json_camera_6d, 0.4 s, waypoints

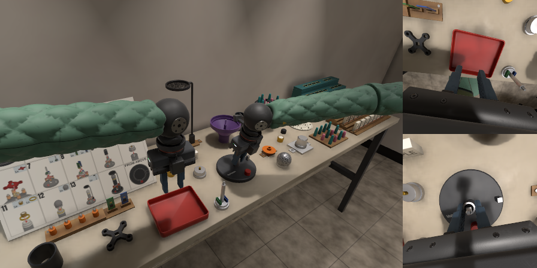R 134 95 869, -19 71 68, 79 -30 53, 21. L -78 140 641, -3 85 53, 89 -22 41, 33. Camera 587, 4 -84 -54
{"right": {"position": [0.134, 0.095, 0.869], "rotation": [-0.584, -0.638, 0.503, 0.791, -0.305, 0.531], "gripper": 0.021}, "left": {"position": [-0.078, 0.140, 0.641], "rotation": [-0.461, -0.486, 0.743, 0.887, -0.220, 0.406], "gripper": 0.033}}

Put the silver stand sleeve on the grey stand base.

{"right": {"position": [0.133, 0.094, 0.872], "rotation": [-0.577, -0.640, 0.508, 0.796, -0.301, 0.525], "gripper": 0.033}, "left": {"position": [-0.078, 0.139, 0.641], "rotation": [-0.461, -0.486, 0.743, 0.887, -0.220, 0.406], "gripper": 0.033}}
